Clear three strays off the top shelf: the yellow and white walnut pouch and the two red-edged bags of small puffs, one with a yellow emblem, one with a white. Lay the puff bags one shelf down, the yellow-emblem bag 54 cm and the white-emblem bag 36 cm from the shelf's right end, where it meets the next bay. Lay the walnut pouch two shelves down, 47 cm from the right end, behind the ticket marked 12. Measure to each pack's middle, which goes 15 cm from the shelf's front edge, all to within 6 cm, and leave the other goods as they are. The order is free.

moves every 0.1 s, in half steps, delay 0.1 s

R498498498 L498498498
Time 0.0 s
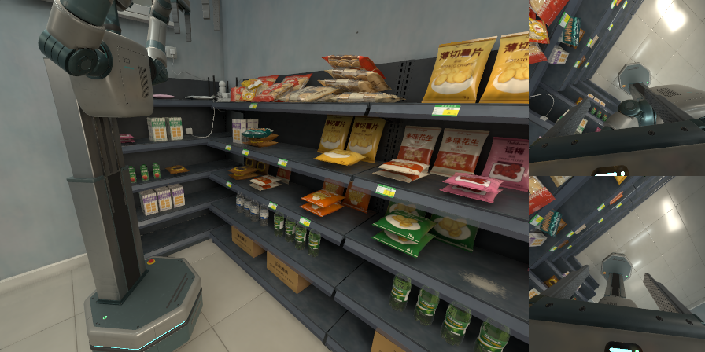C518 R449426511500600500493500400128e419381435 L400423571500600500493500400128e347383631

L506500497494498499500
L518500498484496500500
R496498497 L536504501470494500500
L553506505460494501500
L564508508454492500500
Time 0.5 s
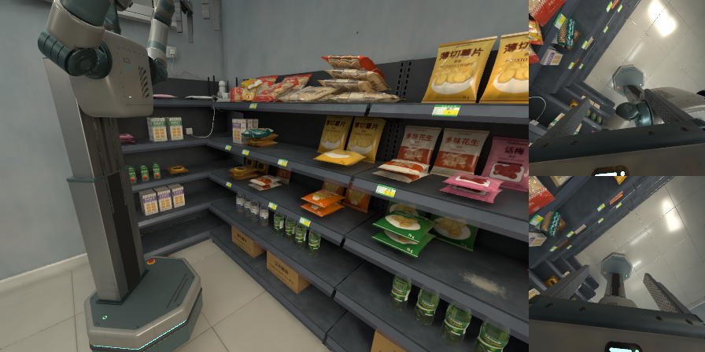C518 R449426511500600500493500400128e419381435 L404424571500599490495490401128e348386634

L568510509452490502500
L568508507452490502500
L567506505452488502500
L565504505452488502500e536580560
L566504507452488502500e534584556
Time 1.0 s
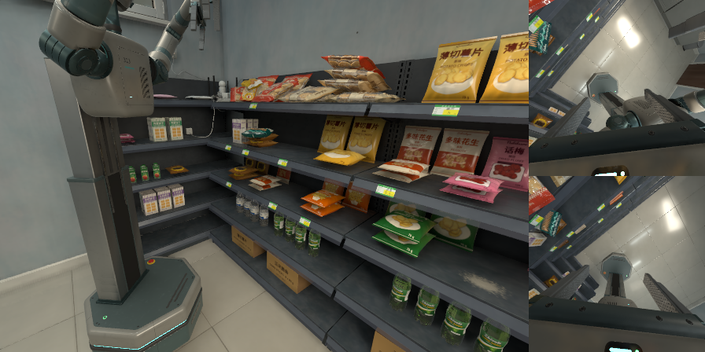C518 R449426511500600500493500400128e418381434 L419426573500589454503454411128e359403651

L564504510452488502500
L562504512452486504500
L562504512452486504500
L560502512452486504500
L558502512452486504500
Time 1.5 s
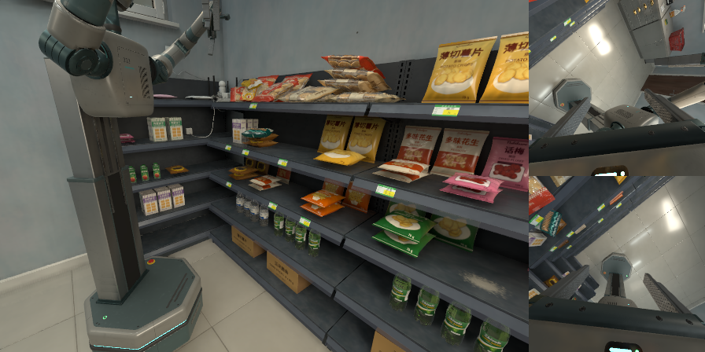C518 R449426511500600500493500400128e418381434 L433427576504568427512427432128e365422661

L556500513452484504500
L556500513452482506500
L554500515452482506500
L554500515454482506500
L555500517455482508500
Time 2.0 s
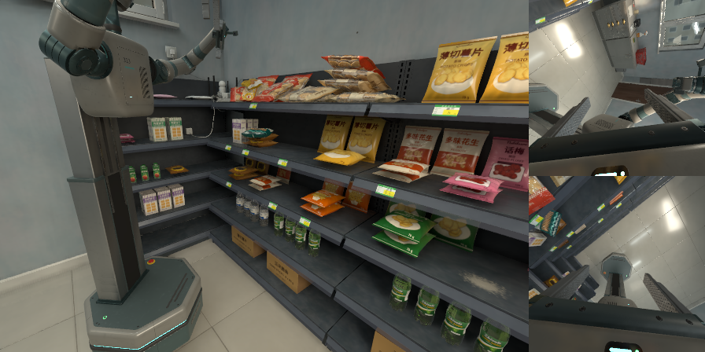C518 R449426511500600500493500400128e418381434 L445428580511541409521410462128e371445668

L555498517455480508500
L555498519455480508500
L553498519455478510500
L553498519455478510500
L555498521455478512500
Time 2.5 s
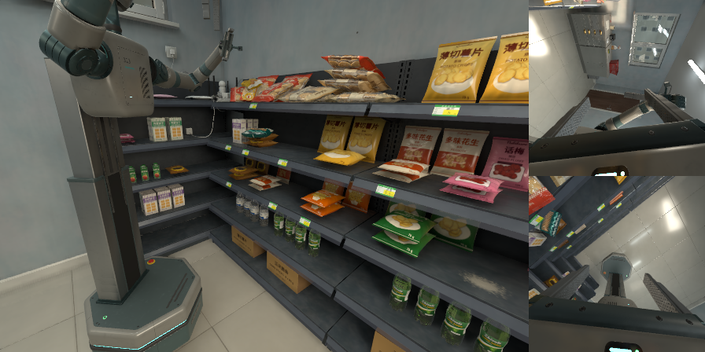C518 R449426511500600500493500400128e418381434 L456428584523512403530405495128e378473668

L557498521457478514500
L557498523457478514500
L558500525458478516500
L558498525458478516500
L560500526458478516500
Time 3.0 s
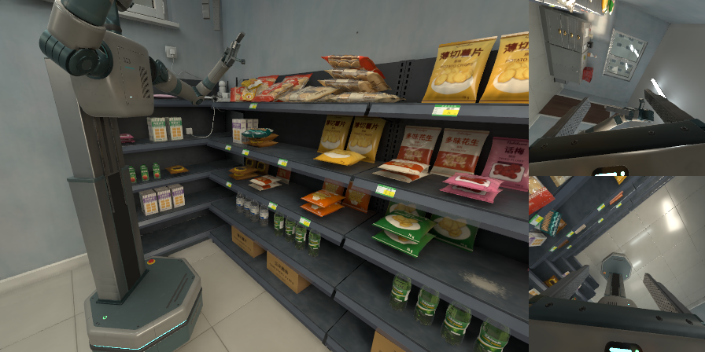C518 R449426511500600500493500400128e418381434 L469428589537486408538412529128e380492665

L560500526458478516500e494554485
L560500528458478516500e492546487
L558502529458478518500
L559502531458478518500
L557504531458476518500
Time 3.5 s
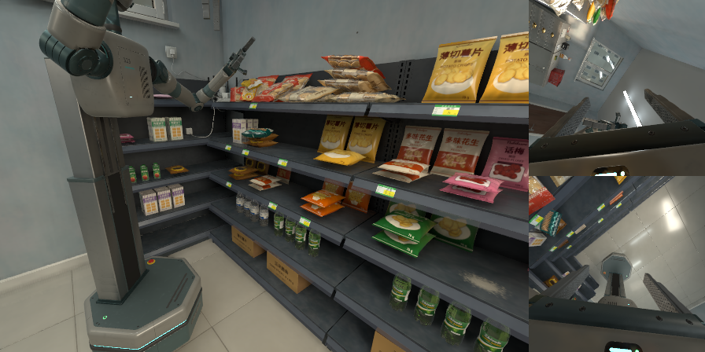C518 R449426511500600500493500400128e418381434 L481428595553466422541430558128e379501662

L557504533458476518500
L553504533458476518500
L551506536458476518500
L549506536460476517500
L547508536460476517500
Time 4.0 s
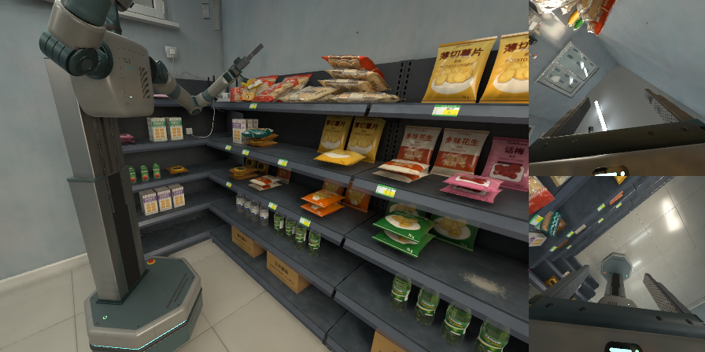C518 R449426511500600500493500400128e418381434 L492430602568455442537453580128e377505661

L543508537460476517500
L541508539458476516500
L538508539457476514500
L536508540457476512500
L529508538457476510500
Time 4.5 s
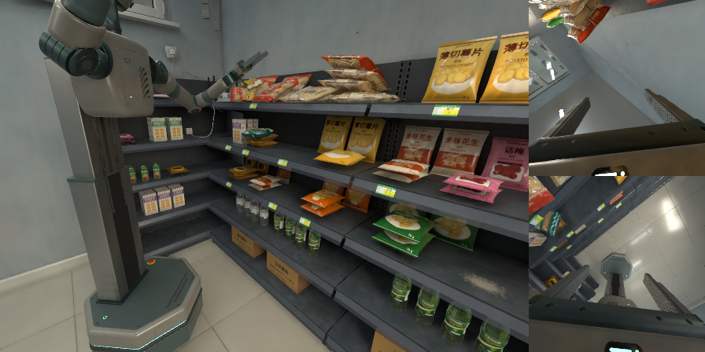C518 R449426511500600500493500400128e418381434 L502432611581449471525485596128e378503662

L525508539457478508500
L521508540454478506500
L519508538454478504500e550546467
L517508536456476500500
L513506535455476498500
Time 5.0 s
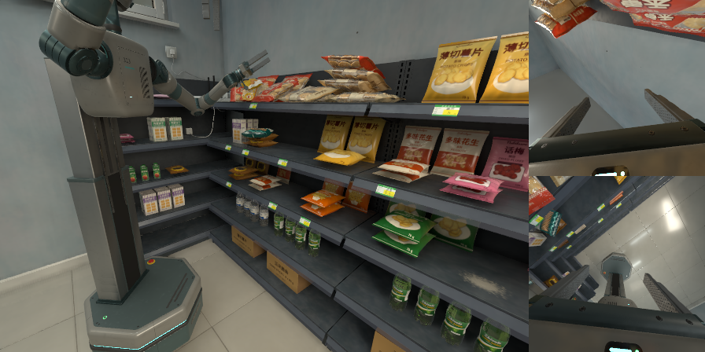C518 R449426511500600500493500400128e418381434 L507434619585448501509517598128e386509657

L508506533455476496500
L504506534457478494500
L500506532457476492500
L494506529456476490500
L490506528456476488500
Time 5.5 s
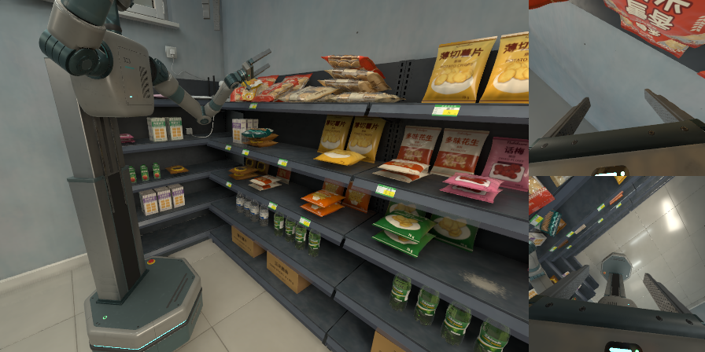C518 R449426511500600500493500400128e418381434 L509435627580449531495546589128e400523643

L487508526458476487500
L483510524458476487500
L479512523458476485500
L475514522458476485500
L472516520458476485500
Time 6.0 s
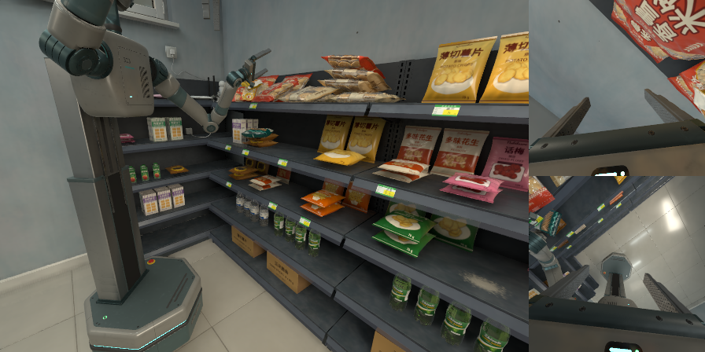C518 R449426511500600500493500400128e418381434 L506438632569455557487570570128e415534624

L476512515466480488500
L483508508479486493500
hold
hold
hold
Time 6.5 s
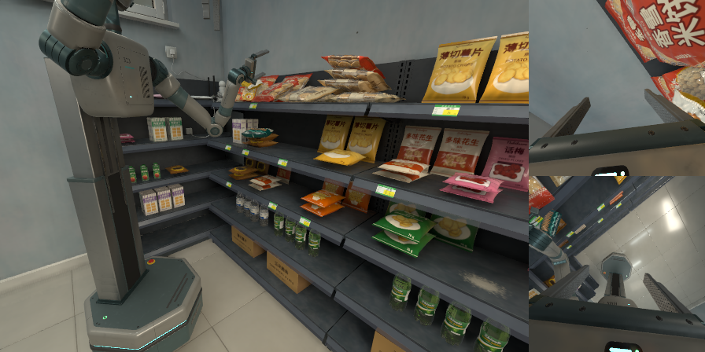C518 R449426511500600500493500400128e418381435 L503440634561462569485581557128e422536613

hold
hold
hold
L495494495
L493494495
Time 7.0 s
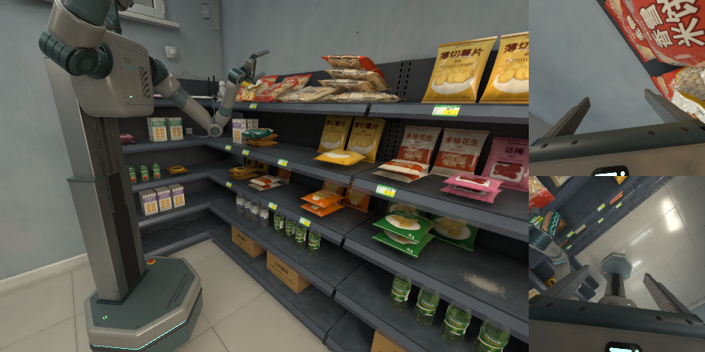C518 R449426511500600500493500400128e418381435 L503440635561462570485581557128e423536613

L493494495
hold
hold
L488506504485494496485
L480516513473486492471
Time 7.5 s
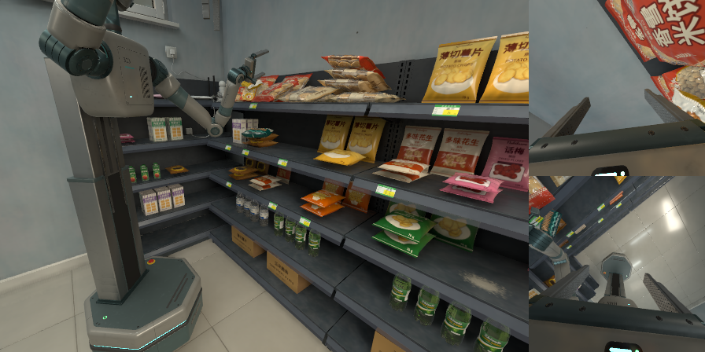C518 R449426511500600500493500400128e418381435 L503440635560463571485582556128e424536612

L472524516462480489500
L468528516458478487484
L466532515456476488500
L464534515456476488500
L464540515456476488500
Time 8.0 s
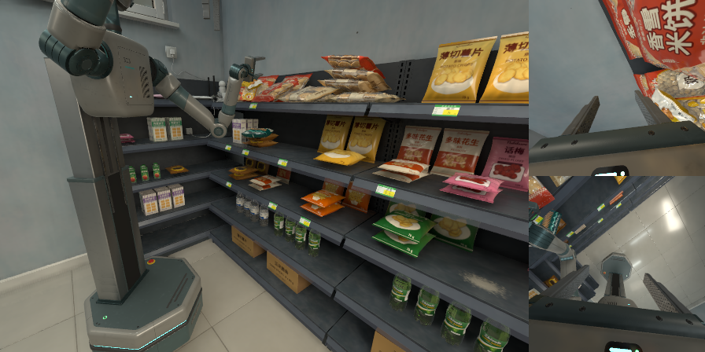C518 R449426511500600500493500400128e418381435 L497446638546481586486595529084e434536595

L464544517456476488500
L466548517456476488500
L468550514456476488500
L470554514458476487500
L472558514458476489500
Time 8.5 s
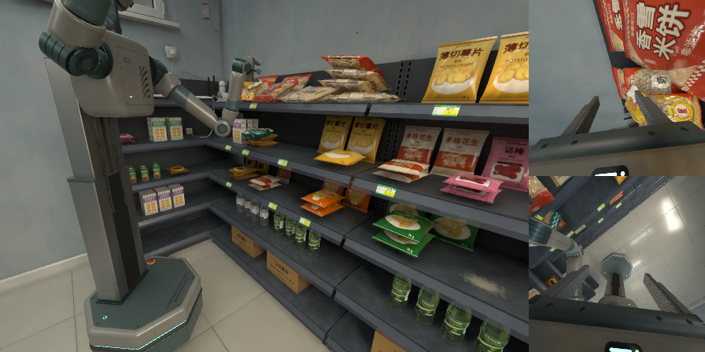C518 R449426511500600500493500400128e418381435 L491456642531505595493600497084e441532581

L472560514458476487500
L476562513458476487500e529474446
L479558511460478489500e529472434
L483552508467482492500e524474440
L488532504477488495500
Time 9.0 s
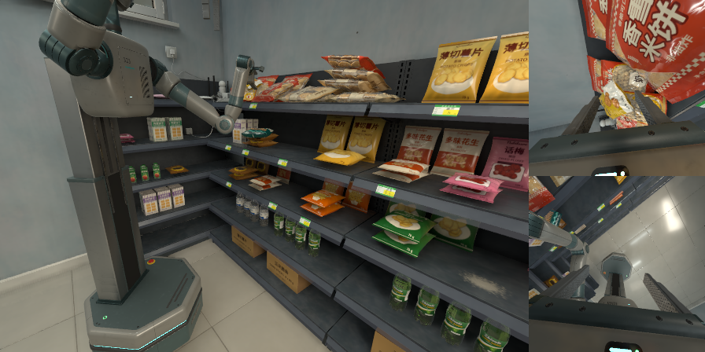C518 R449426511500600500493500400128e418381435 L487469645517530594504595469084e447527570

L492518499
hold
L496500499
hold
hold
hold
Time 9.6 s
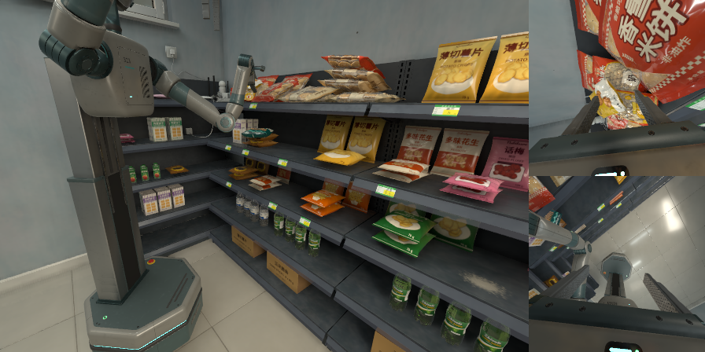C518 R449426511500600500493500400128e418381435 L486471646515535593505593464084e448526568

L499494520
L502494544502500498500
L505492568
L507492580
L506490578
L505490568
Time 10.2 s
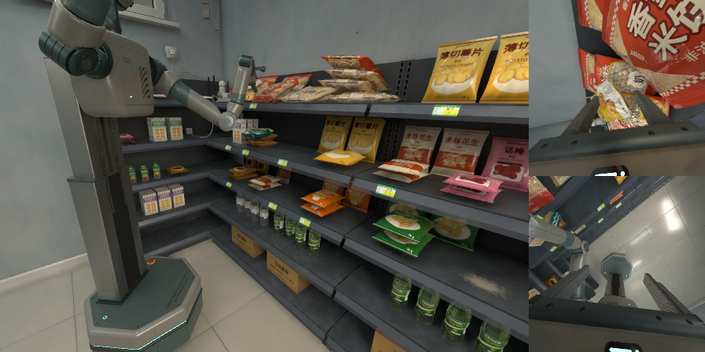C518 R449426511500600500493500400128e418381435 L487470655515534593506593465084e448525574

L503490554
L502492542
L499494526
hold
hold
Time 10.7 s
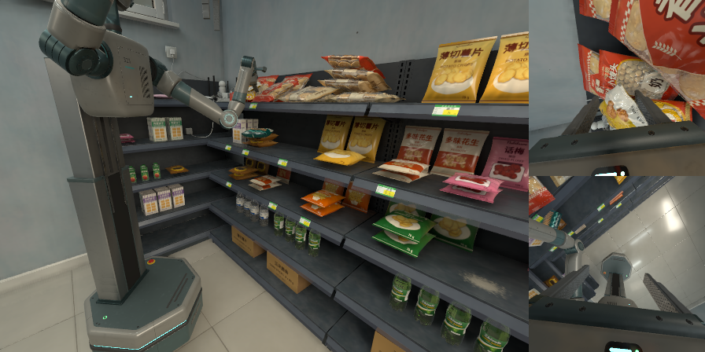C518 R449426511500600500493500400128e418381435 L488470666515534593506593465084e449522581

L496496501500500500460
L498496500500500500460
L498496500500500500460
L498496498502500500490
L496496499502500500490
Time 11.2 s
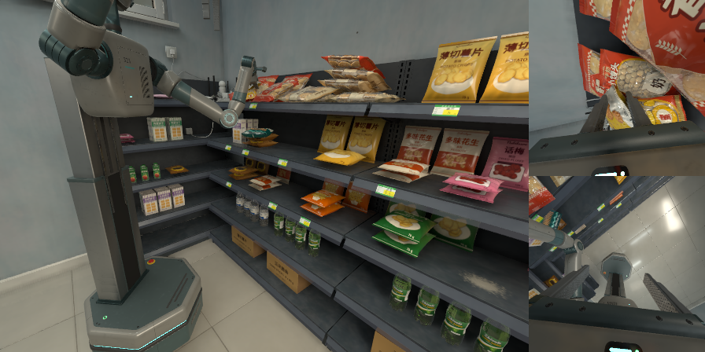C518 R449426511500600500493500400128e418381435 L489470667515535593506593464031e449522581

L496496497502500500490
L496496499500500500490
L498496498500500500490
L498496498500500500490
L498498498500500500493
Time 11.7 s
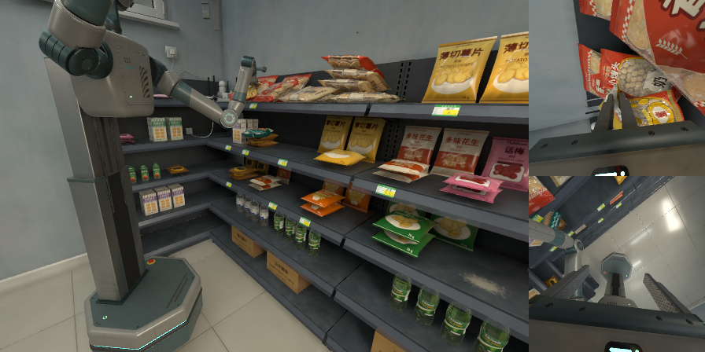C518 R449426511500600500493500400128e418381435 L489469667515534593506593464014e449522581

L498498498500500500493
hold
hold
L496496497
L496496497502500500490
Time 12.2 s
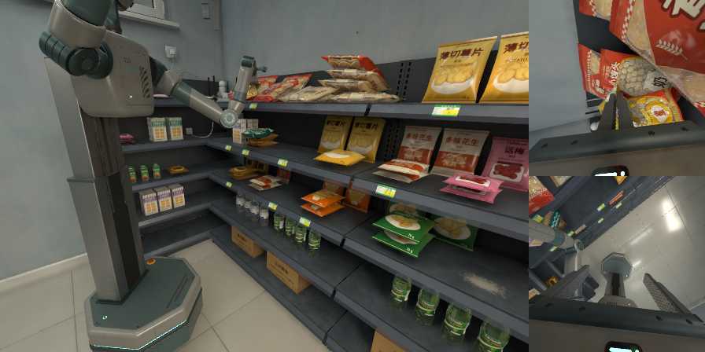C518 R449426511500600500493500400128e418381435 L489470667515535593506593464006e449522581

hold
hold
hold
hold
L497480496
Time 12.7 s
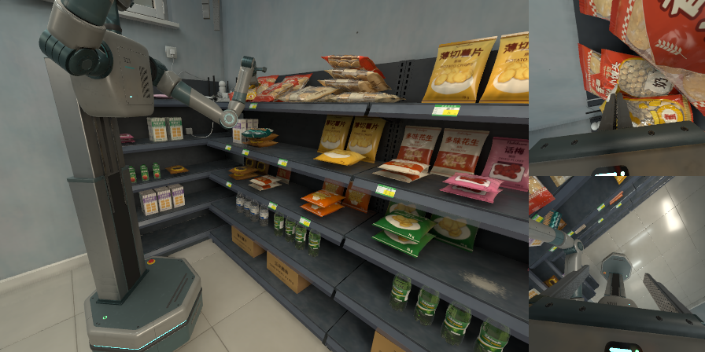C518 R449426511500600500493500400128e418381435 L488469667515534593506593465004e449522581

L497462496
L497438490
L494422485
L492404473
L489396461
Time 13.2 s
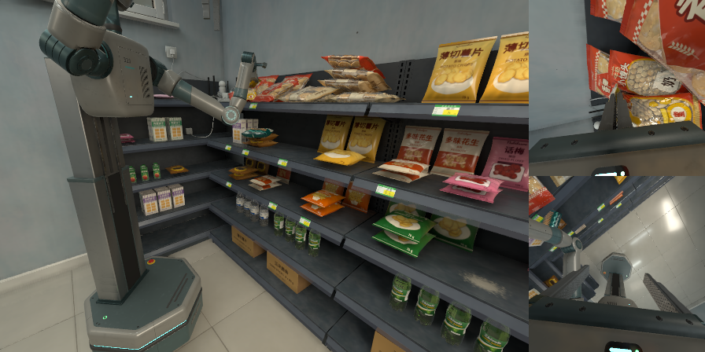C518 R449426511500600500493500400128e418381435 L488460666515534593506593465004e454513581

L487404451
L487422449e530440470
L489450463e520462471
L493472479
hold
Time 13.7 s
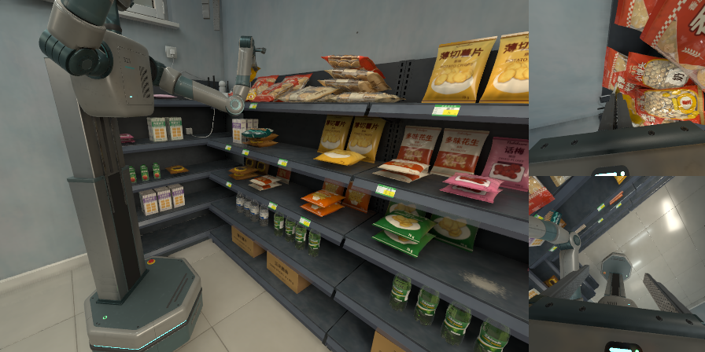C518 R449426511500600500493500400128e418381435 L487445657515534593506593465003e460502577

hold
hold
hold
hold
hold
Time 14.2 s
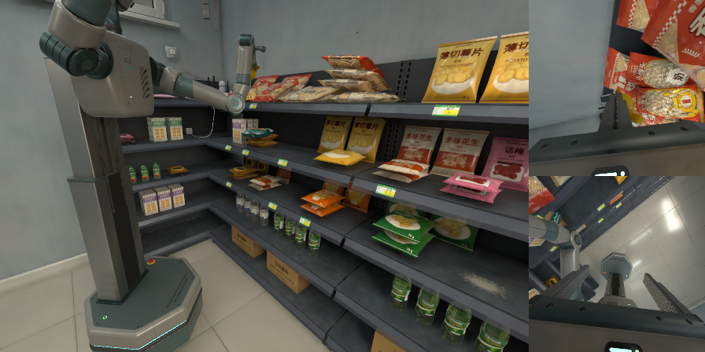C518 R449426511500600500493500400128e418381435 L487444657515534593506593465003e460502577

hold
hold
hold
hold
hold
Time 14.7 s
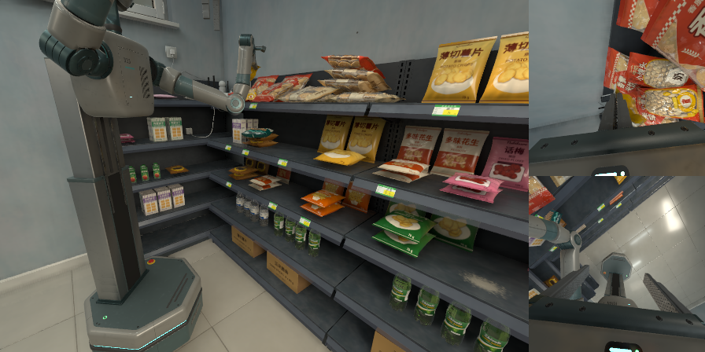C518 R449426511500600500493500400128e418381435 L487444657515534593506593465003e460502577

hold
hold
hold
hold
hold
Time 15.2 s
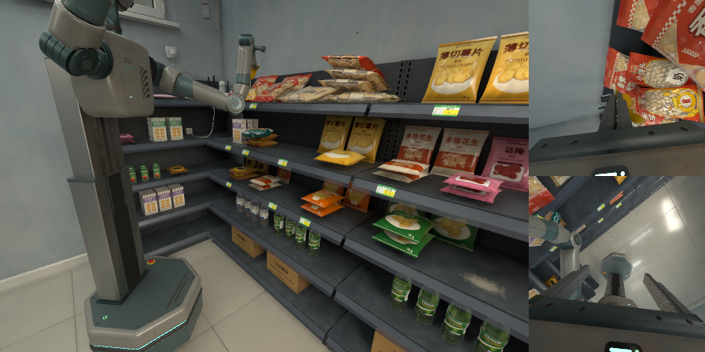C518 R449426511500600500493500400128e418381435 L487444657515534593506593465003e460502577

hold
hold
hold
hold
hold
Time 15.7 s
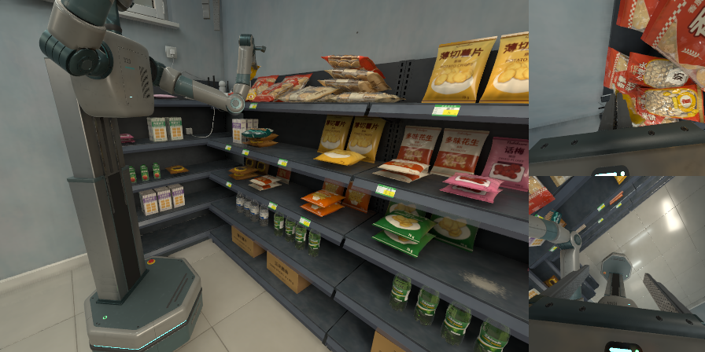C518 R449426511500600500493500400128e418381435 L487444657515534593506593465003e460502577

hold
hold
hold
hold
hold
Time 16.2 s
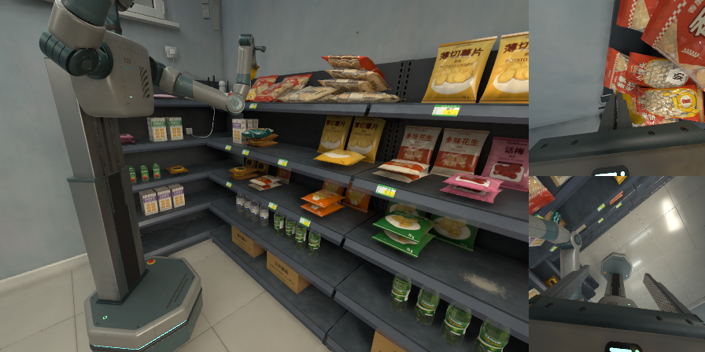C518 R449426511500600500493500400128e418381435 L487444657515534593506593465003e460502577

hold
hold
hold
hold
hold
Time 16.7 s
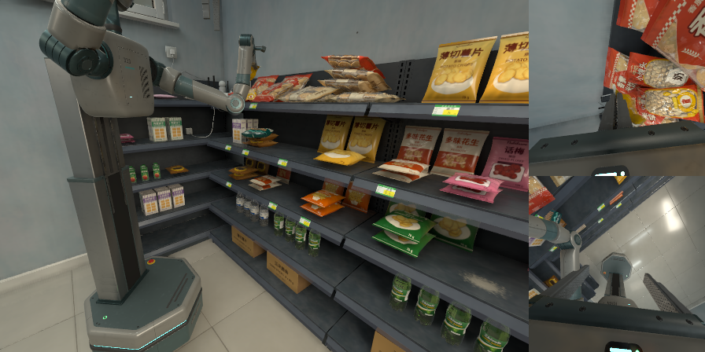C518 R449426511500600500493500400128e418381435 L487444657515534593506593465003e460502577

hold
hold
hold
L482508456504502501500e496520454
L464518414506502503500e491540414
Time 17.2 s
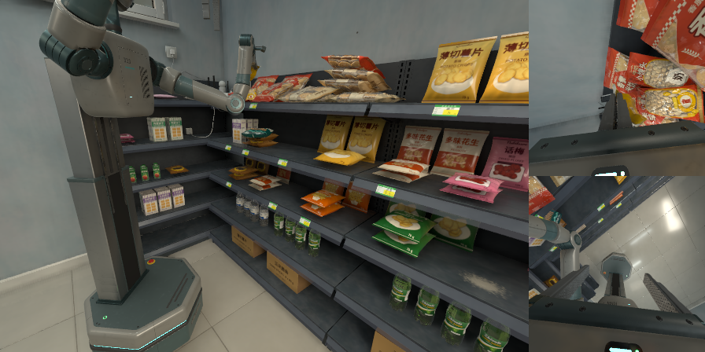C518 R449426511500600500493500400128e418381435 L487444657515534593506593465003e460502577

L452528379508502503500e482558395
L446530368511502505500
L444536366511502505500
L444540370511504505500e454568379
L445544372510504503500e443570372
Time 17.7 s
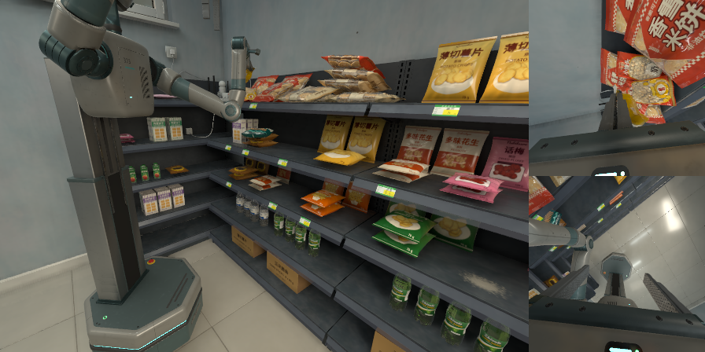C518 R449426511500600500493500400128e418381435 L478451634517528594503596471003e455515555

L447548372510504503500e434574382
L447552372512504502500e424582417
L449556374512506500500e417588438
L449562378512508500500e406592444
L452568381512510498500e394594446
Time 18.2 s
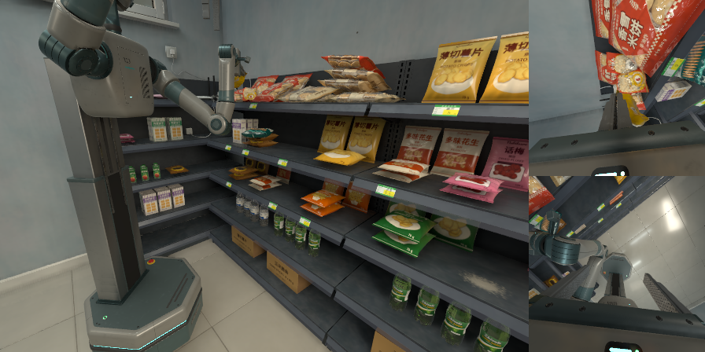C518 R449426511500600500493500400128e418381435 L469460611520522595501597478003e443528539

L453576387512510498500e390598474
L455582391512512498500e387600503
L460592396514514496500e382600524
L465600404513516494500e376598539
L470610413513518494500e368594554
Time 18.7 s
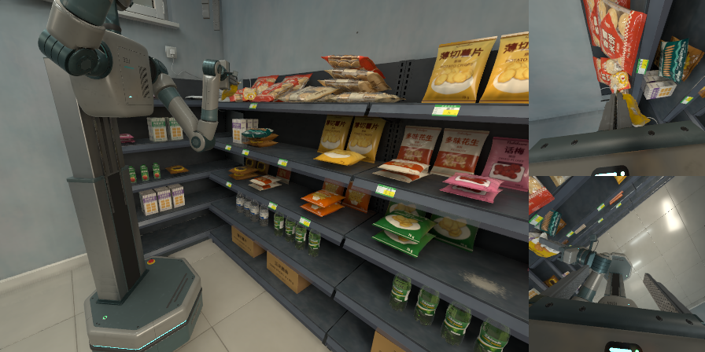C518 R449426511500600500493500400128e418381435 L461475588528513595501599486003e422548534

L475616421511518494500
L481624430511520494500e343578549
L488630437511520492500e332566539
L493634444509522493500e339554548
L499636448509522493500e346540543
